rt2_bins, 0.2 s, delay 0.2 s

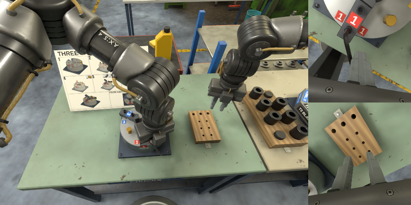R 479 -251 172, 0 0 -100, -29 -96 0, 26. L 345 -3 151, 0 1 -100, 39 -92 -1, 0. Base. Camera 125 -2 647, 62 0 -78, -1 -100 0

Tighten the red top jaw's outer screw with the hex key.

0 128 128 128 128 128 128 195 128 128 128 128 128 128 254 128 128 128
